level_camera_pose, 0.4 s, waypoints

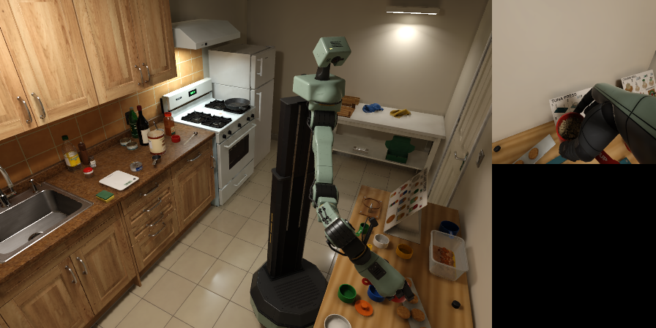R 471 790 593, 56 79 24, 39 0 -92, 40, tips 20 14 149, 20 93 150, 8 54 76, -14 51 68. Base. Camera 2085, 0 52 86, 100 -1 0
R618698398556579524539500408040t500500500i500500500m500500500r500500500 B500500500

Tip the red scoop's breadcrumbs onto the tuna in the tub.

R618697399556579524539500408025t502521497i502479497r500499501 B571501521
